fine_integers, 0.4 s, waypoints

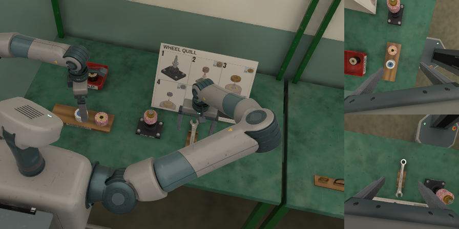R 503 -430 130, 1 0 -100, 1 100 0, 118. L 474 12 208, 0 0 -100, -95 -31 0, 128. Base. Camera -379 -376 1442, 58 3 -81, 17 -98 8
50338,-42993,12986,173,31352,26,11766,47429,1152,20834,25406,-18449,-59,12800,0,0,0

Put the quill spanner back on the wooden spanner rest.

47151,-42962,18297,165,31452,-60,12765,47447,1159,20842,25412,-18454,-51,12800,4,15,2
